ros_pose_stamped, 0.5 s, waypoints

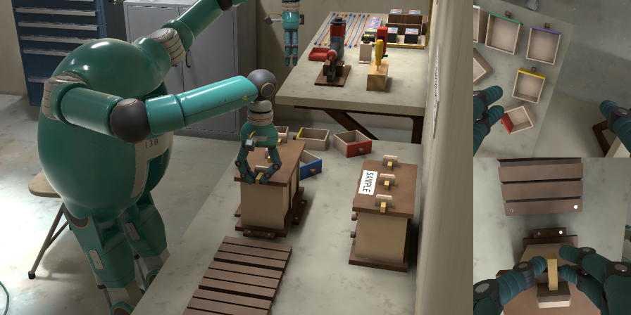R 527 -150 175, -3 -1 -100, -98 -18 3, 13, tips 0 -15 145, 12 15 146, -12 15 147. L 358 472 284, 1 -1 -100, -41 91 -1, 103, tips 0 61 146, 12 -60 146, -12 -60 146. Base. Camera 1092 -1368 885, -41 80 -44, 90 45 -2
right_pose: {position: {x: 0.5270, y: -0.1504, z: 0.1750}, orientation: {x: 0.767, y: -0.641, z: -0.010, w: 0.015}}
right_gripper: {position: 0.0127}
right_thumb: {thumb_x: 0.0000, thumb_y: -0.0149, thumb_z: 0.1451}
right_index: {index_x: 0.0115, index_y: 0.0153, index_z: 0.1463}
right_middle: {middle_x: -0.0115, middle_y: 0.0146, middle_z: 0.1466}
left_pose: {position: {x: 0.3577, y: 0.4717, z: 0.2837}, orientation: {x: -0.210, y: 0.978, z: -0.004, w: 0.004}}
left_gripper: {position: 0.1033}
left_thumb: {thumb_x: 0.0000, thumb_y: 0.0605, thumb_z: 0.1458}
left_index: {index_x: 0.0115, index_y: -0.0599, index_z: 0.1465}
left_middle: {middle_x: -0.0115, middle_y: -0.0599, middle_z: 0.1464}
base: {forward: 0.0000, left: 0.0000, turn_left: 0.000}

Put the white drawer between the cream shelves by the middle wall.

right_pose: {position: {x: 0.5140, y: -0.1751, z: 0.1758}, orientation: {x: 0.765, y: -0.644, z: 0.002, w: -0.001}}
right_gripper: {position: 0.0186}
right_thumb: {thumb_x: 0.0000, thumb_y: -0.0183, thumb_z: 0.1451}
right_index: {index_x: 0.0115, index_y: 0.0172, index_z: 0.1463}
right_middle: {middle_x: -0.0115, middle_y: 0.0169, middle_z: 0.1466}
left_pose: {position: {x: 0.3574, y: 0.4711, z: 0.2841}, orientation: {x: -0.210, y: 0.978, z: -0.004, w: 0.005}}
left_gripper: {position: 0.1037}
left_thumb: {thumb_x: 0.0000, thumb_y: 0.0607, thumb_z: 0.1457}
left_index: {index_x: 0.0115, index_y: -0.0599, index_z: 0.1468}
left_middle: {middle_x: -0.0115, middle_y: -0.0599, middle_z: 0.1467}
